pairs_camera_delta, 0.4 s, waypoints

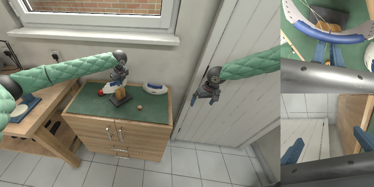R 370 61 731, 0 71 70, -100 6 -6, 110. L -141 -68 831, -12 61 79, 75 -47 48, 13. Base. Camera 724, 0 -71 -70

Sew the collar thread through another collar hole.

R: position x=+1 y=+0 z=+0 rotation rx=+0.1 ry=+0.0 rz=+0.0 | L: position x=-1 y=+2 z=+2 rotation rx=-0.2 ry=+0.6 rz=-0.5 | base forward=+0 left=-1 turn_left=+0.0
